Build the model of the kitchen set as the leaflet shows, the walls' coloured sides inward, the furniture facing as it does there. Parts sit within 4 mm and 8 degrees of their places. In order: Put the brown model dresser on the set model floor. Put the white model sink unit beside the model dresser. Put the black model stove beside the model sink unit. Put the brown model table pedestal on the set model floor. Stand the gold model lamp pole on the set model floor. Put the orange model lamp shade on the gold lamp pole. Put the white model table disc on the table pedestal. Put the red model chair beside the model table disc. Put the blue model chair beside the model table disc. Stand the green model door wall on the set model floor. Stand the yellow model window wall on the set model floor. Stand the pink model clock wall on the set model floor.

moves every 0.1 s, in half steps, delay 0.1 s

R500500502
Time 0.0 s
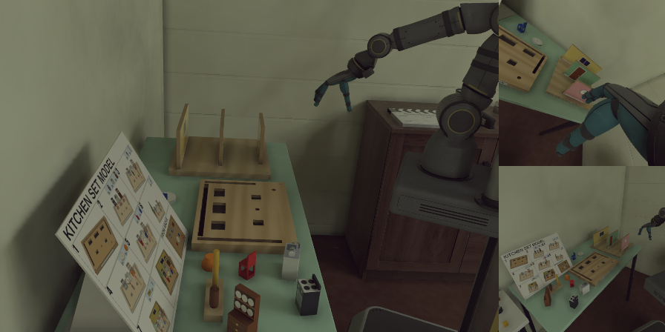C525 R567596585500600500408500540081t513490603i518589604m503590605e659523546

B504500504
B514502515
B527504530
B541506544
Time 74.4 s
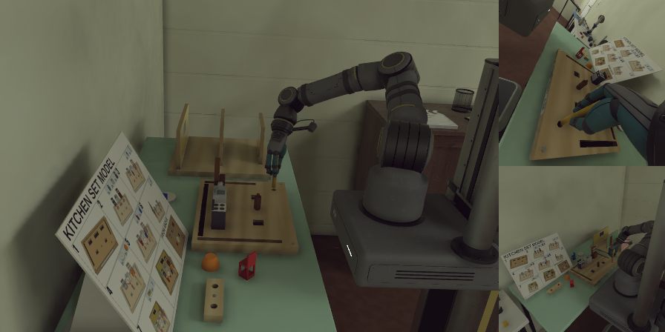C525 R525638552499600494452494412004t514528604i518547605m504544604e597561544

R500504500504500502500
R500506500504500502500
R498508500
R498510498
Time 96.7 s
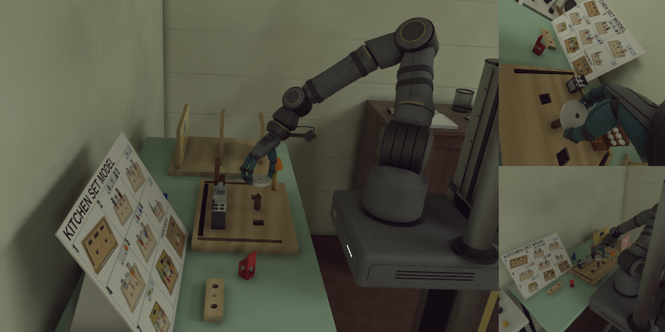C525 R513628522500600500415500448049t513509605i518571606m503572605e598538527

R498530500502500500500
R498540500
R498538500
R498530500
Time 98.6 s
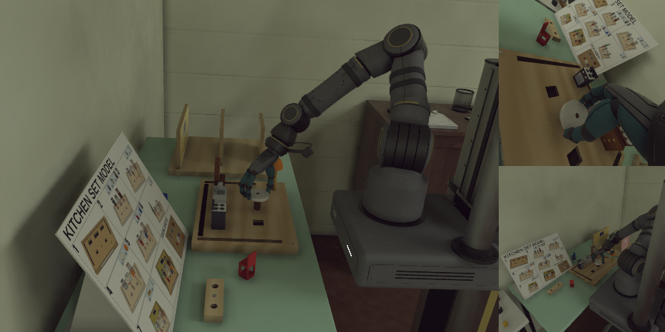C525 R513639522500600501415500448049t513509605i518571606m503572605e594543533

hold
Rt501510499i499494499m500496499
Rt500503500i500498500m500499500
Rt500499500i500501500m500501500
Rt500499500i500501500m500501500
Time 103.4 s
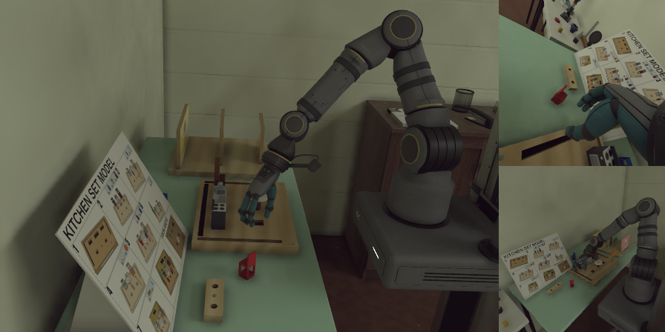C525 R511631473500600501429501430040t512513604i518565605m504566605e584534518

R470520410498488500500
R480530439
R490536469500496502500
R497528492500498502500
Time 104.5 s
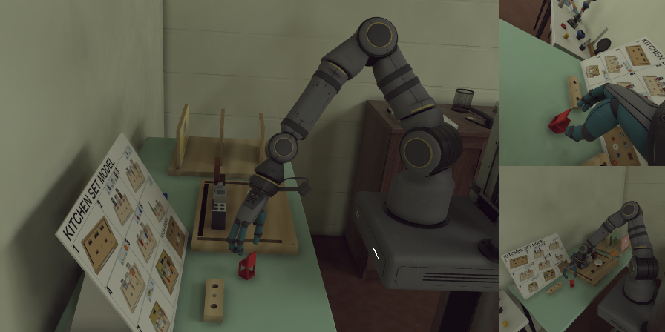C525 R506638458500600500434500425040t513513604i518565605m504566605e568537512

R500528500
R500542500
R500544500
R500542500
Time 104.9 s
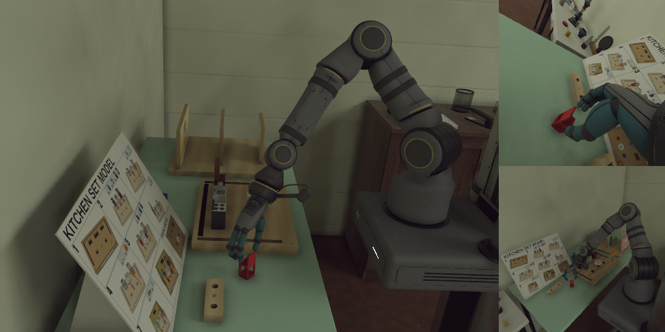C525 R506644458500600500434500425040t513513604i518565605m504566605e565541512

R500534500
R500520500
hold
hold
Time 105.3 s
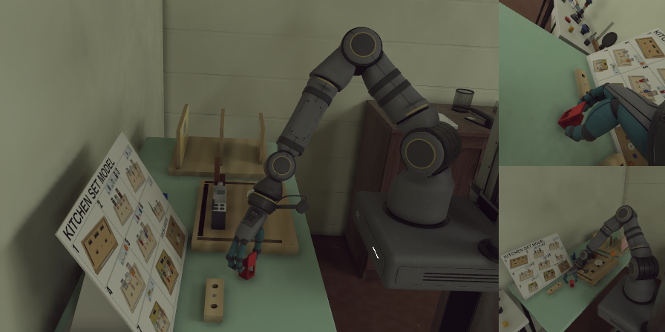C525 R506648458500600500434500425040t513513604i518565605m504566605e562543513

R500500502t500503500i500497500m500497500
Rt500509500i500492500m500491500
Rt500512500i500488500m500488500
Rt500503500i500499500m500499500
Rt500507499i500496499m500498499
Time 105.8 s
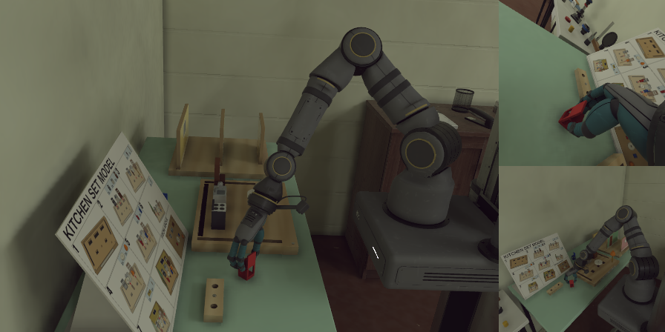C525 R506648458500600500434500425024t513521605i518557606m504557606e562543513

Rt501511497i500494498m500498498
Rt501513497i499491498m500495498
Rt501511497
hold
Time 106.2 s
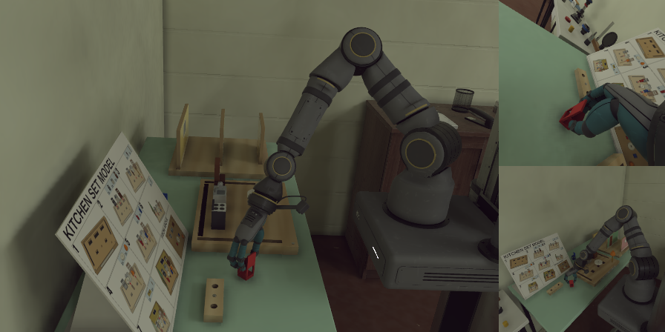C525 R506648458500600500434500425022t513523604i518557605m504557605e562543513

hold
R499478508500504500500
R503458518500508500500
R507452545500522500500
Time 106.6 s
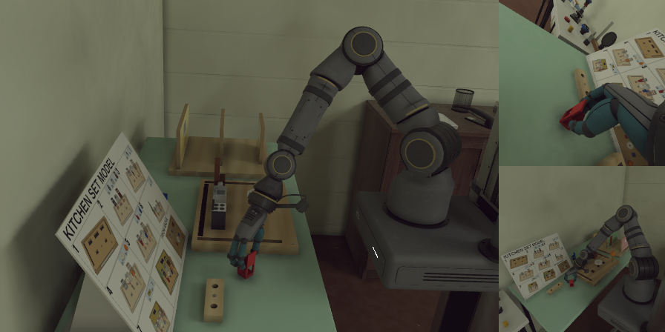C525 R506645459500600500433500426022t513523604i517557605m504557605e564541513

R512460567500534500500
R513468583498542500500
R512470589498546500500
R514470591498546500500
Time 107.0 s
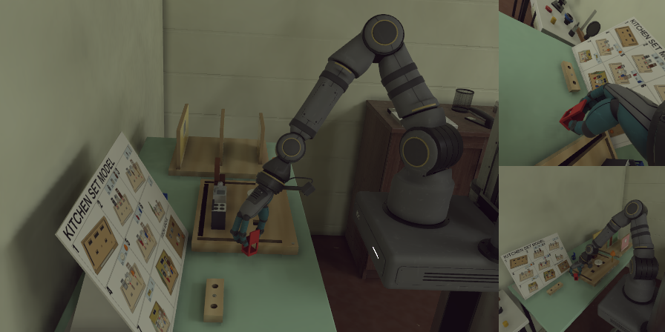C525 R508639472500600499418499443022t513523604i517557605m504557605e576535514

R514470591500546498500
R514470591500546498500
R514472591500546500500
R514472591500546500500
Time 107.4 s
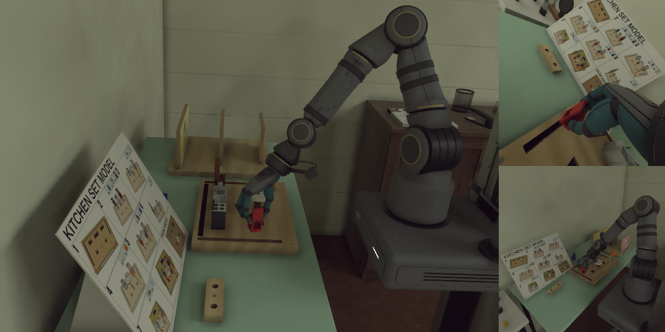C525 R511633488500600499405499469022t513523604i517557605m504557605e587529512

R514474589498544500500
R511490579500540500500
R508510565500532500500
R503530540500520500500
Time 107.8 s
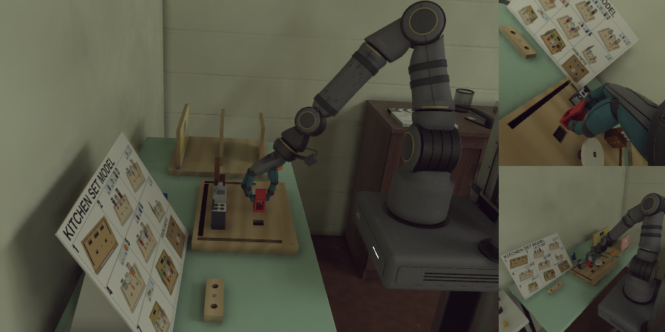C525 R513631502499600498400499493022t513523604i517557605m504557605e592527509

R501540520500510500500t500510497
R500532506
R500518502
hold
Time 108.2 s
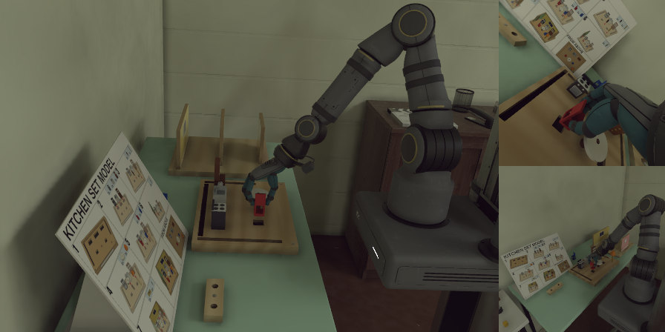C525 R513637505499600498400499498022t512523604i517557605m504557605e589529512

hold
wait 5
R500512500496500500500
R500524500494500502500
R500530502
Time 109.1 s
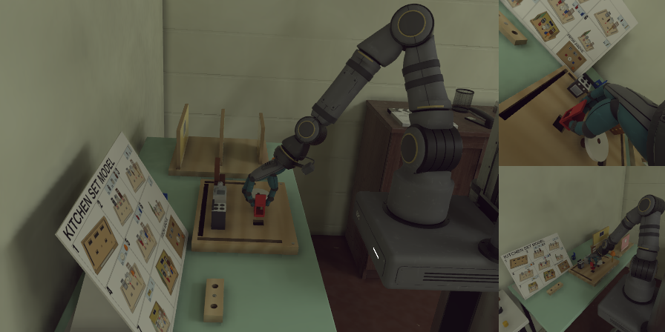C525 R514638505499600497400499498022t512523604i517557605m504557605e588530515

R500528502
R500522500
R500516500
R500514500
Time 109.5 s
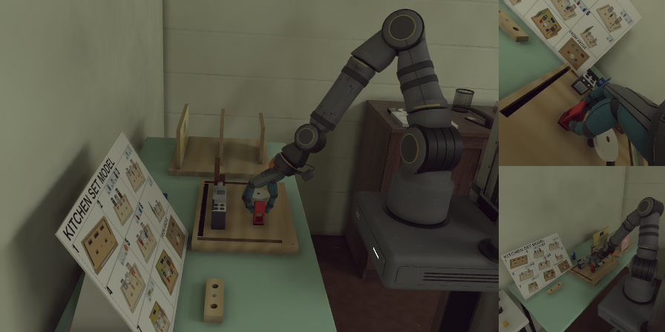C525 R514643505498600496400498498022t512523604i517557605m504557605e586533519

R500512500
hold
R500504500
hold
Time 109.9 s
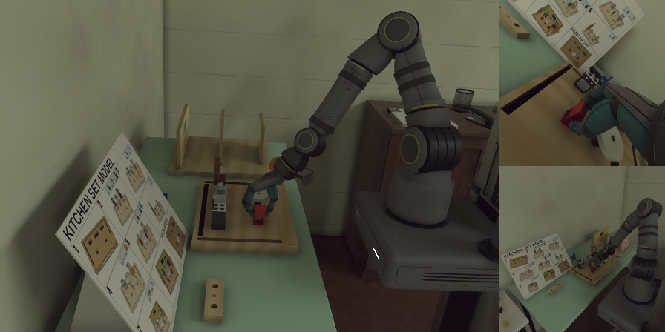C525 R514645505498600496400498498022t512523604i517557605m504557605e585534520

hold
Rt501507499i500494499m500497500
Rt500502500i500498500m500499500
Rt500499500i500501500m500501500
Rt500499500i500501500
Rt500498500i500502500m500502500
Rt500498500i500502500m500503500
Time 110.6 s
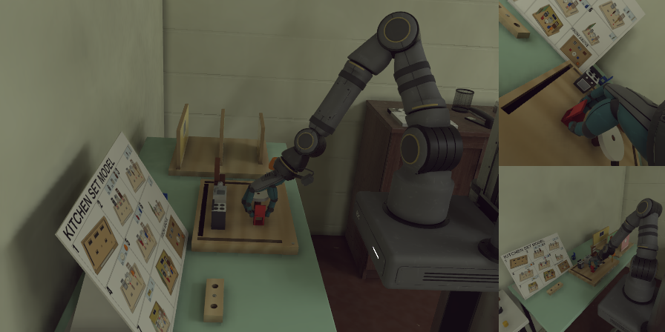C525 R514645505498600496400498498025t512521604i517559605m504559605e585534520

R498500500t500496500i500504500m500504500
Rt500496500
Rt501496500
hold
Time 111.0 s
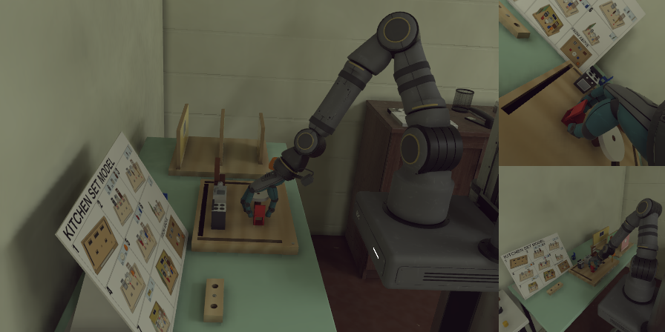C525 R514645505498600496400498498034t512516604i517563605m504563605e585534520

Ri500501500m500501500
Rt500499500
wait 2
R496474502
R486450503t500497500i500502500m500502500
R457430507500504500500
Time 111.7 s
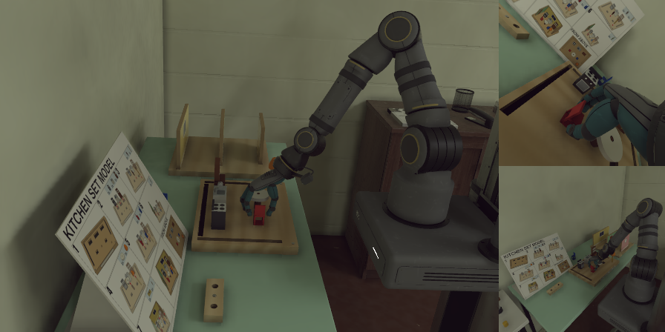C525 R513641505498600496400498498036t513515604i517564605m504564605e587532517

R427432511502506498500
R397448515502508498500
R379470518502510498500
R370486522502510500500
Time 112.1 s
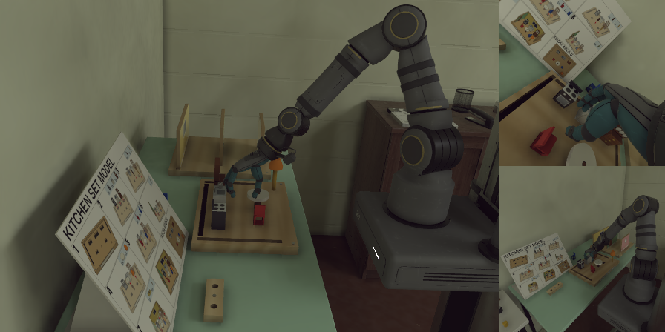C525 R500632507499600497400499501040t512513604i517565605m504566605e583529509

R368492523502510500500
R370492524504510500500
R372494522504512500500
R372494522504512500500
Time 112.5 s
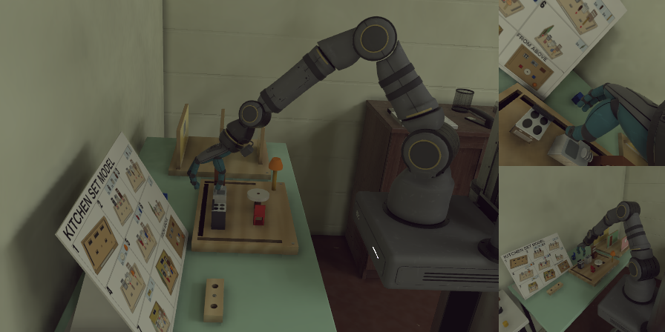C525 R474630512500600498400500508040t512513604i517565605m504566605e563537502

R372498522504512500500
R384512520504510500500
R405528518504508500500
R439544514
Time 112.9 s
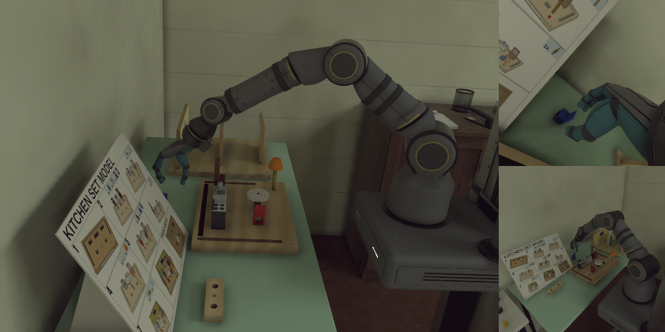C525 R454631515500600500401500514040t512513604i517565605m504566605e549550498

R469548510
R492538505
hold
R500506502
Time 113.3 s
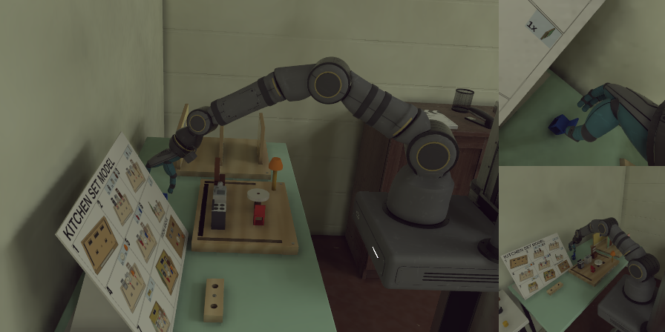C525 R450637516500600500401500515040t512513604i517565605m504566605e545557498

hold
hold
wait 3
R500514500
R500528500
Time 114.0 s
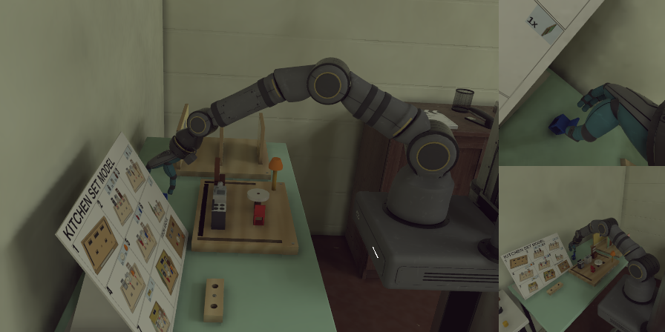C525 R450638516500600500401500515040t512513604i517565605m504566605e545557498

R502542502
R502544502
R502540502
R500534500
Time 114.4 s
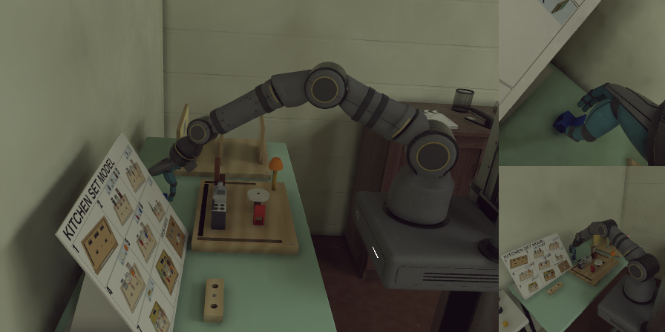C525 R450645516500600500401500515040t512513604i517565605m504566605e543561499

R500520500
hold
hold
Rt500503500i500497500m500498500
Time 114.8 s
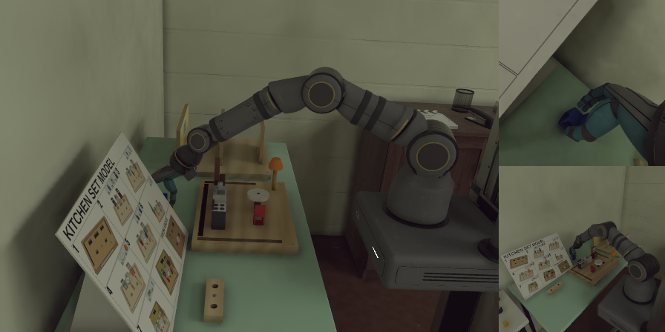C525 R450648516500600500401500515040t512513604i517565605m504566605e543563499

Rt500509500i500491500m500492500
Rt500512500i500488500m500488500
Rt500502500i500499500m500499500
Rt501505499i500497499m500499499
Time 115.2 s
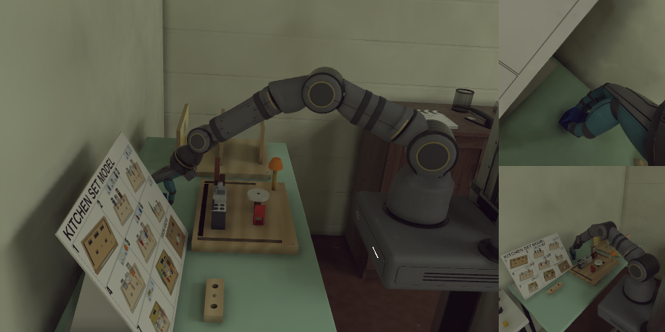C525 R450648516500600500401500515024t512521604i517557606m504557605e543563499

Rt501509498i500495498m500499499
Rt501512497i500491498m500496499
hold
Rt501510498
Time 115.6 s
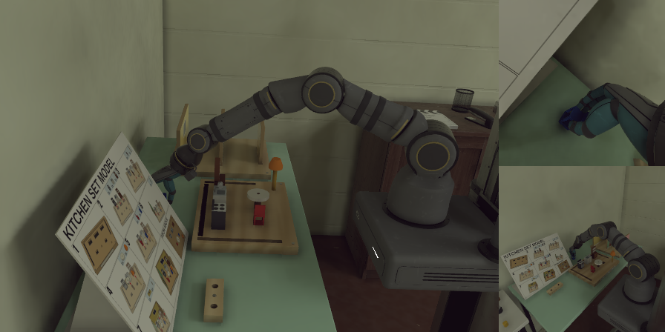C525 R450648516500600500401500515022t513523604i518557605m504558605e543563499

Rm500497499
hold
hold
R502472502
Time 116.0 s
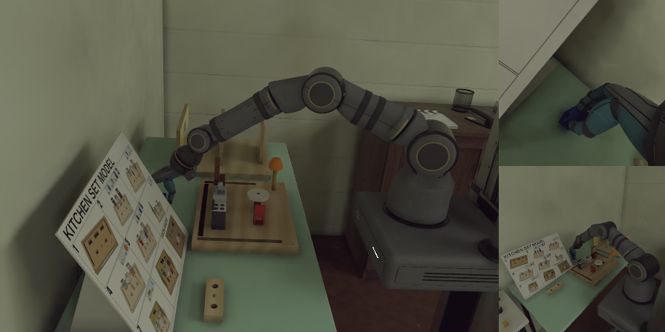C525 R450648516500600500401500515022t513523604i518557605m504558605e543563499

R506444502
R520408507
R535392512
R559390522500498500500
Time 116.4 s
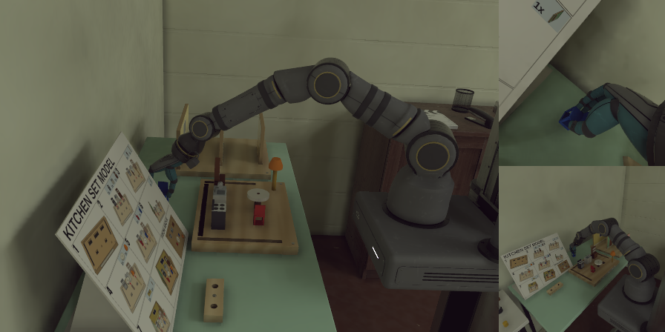C525 R453635517500600500401500515022t513523604i518557605m504558605e547553499

R578402529500494500500
R600424539500492500500
R612444541500490498500
R621462546500490498500
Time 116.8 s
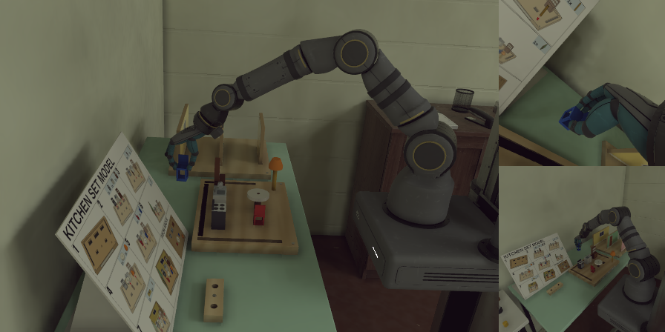C525 R469620523499600501401499512022t513523604i518557605m504558605e562538503

R623472546500490498500e595444516
R625478546502492500500
R625482546502492500500
R623498546500490500500
